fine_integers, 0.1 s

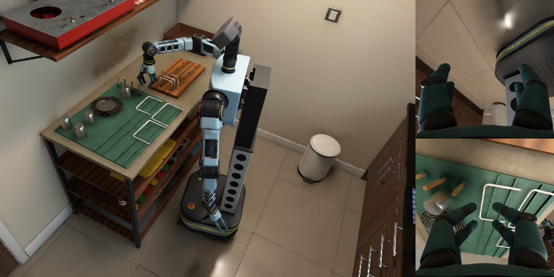R 541 -176 975, 5 16 -99, -100 6 -4, 26, tips 18 -21 131, 19 21 131, -19 21 131, -19 -21 131. L -63 328 481, -31 -5 -95, 70 -68 -19, 112, tips 19 66 131, 19 -66 131, -19 -66 131, -19 66 131. Base. Camera -60 1267 2128, 9 -69 -72, -97 -23 10
54121,-17619,97549,-20521,21706,1230,2573,1834,-2092,13050,1857,2100,13084,-1857,2134,13140,-1857,-2070,13069,-6307,32798,48066,-27718,-12146,4791,11170,1859,6609,13105,1857,-6613,13102,-1857,-6612,13102,-1857,6611,13102,0,0,0

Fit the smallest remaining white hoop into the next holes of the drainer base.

55343,-14560,96876,-20085,24233,1554,2575,1832,-2096,13047,1857,2175,13073,-1857,2142,13135,-1857,-2077,13064,-6327,32812,48057,-27719,-12148,4779,11170,1859,6612,13103,1857,-6616,13100,-1857,-6616,13100,-1857,6616,13100,-1,-7,0
